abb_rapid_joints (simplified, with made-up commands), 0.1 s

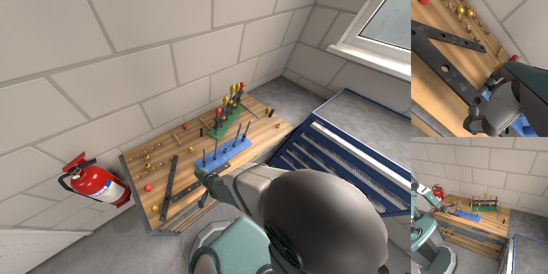R joints -82 25 139 -21 -10, 109 425 57, 10 0 -99, 0 100 0, 15, tips 19 25 109, 17 64 109, 6 45 63. Torso joints 651. Base. Head 53 54. Camera -17 232 763, 35 47 -81, 80 -60 0
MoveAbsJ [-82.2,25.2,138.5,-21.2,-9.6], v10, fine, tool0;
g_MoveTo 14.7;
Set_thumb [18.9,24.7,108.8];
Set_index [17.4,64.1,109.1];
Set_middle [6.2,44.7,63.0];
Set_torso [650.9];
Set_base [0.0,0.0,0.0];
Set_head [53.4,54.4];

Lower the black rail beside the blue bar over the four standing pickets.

MoveAbsJ [-82.2,24.7,138.6,-20.8,-9.6], v20, fine, tool0;
g_MoveTo 0.5;
Set_thumb [18.5,47.2,95.4];
Set_index [22.4,40.4,93.9];
Set_middle [6.2,44.8,63.0];
